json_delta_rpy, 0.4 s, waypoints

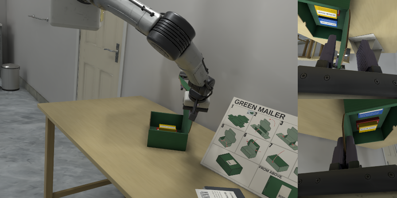R 481 -167 179, 6 49 -87, -99 13 1, 2. L 529 166 211, -9 -49 -87, 99 -13 -2, 40. Base. Camera 159 -1278 542, 12 96 -27, 99 -9 11

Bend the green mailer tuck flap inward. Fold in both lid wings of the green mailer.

{"right": {"position": {"x": -0.2, "y": 0.0, "z": 0.2}, "rotation": {"roll": 0.3, "pitch": 0.1, "yaw": -0.1}, "grip": 0.00}, "left": {"position": {"x": -1.7, "y": -16.9, "z": -28.7}, "rotation": {"roll": -0.1, "pitch": 0.3, "yaw": 0.0}, "grip": 0.24}, "base": {"forward": 0.0, "left": -0.1, "turn_left": 0.0}}
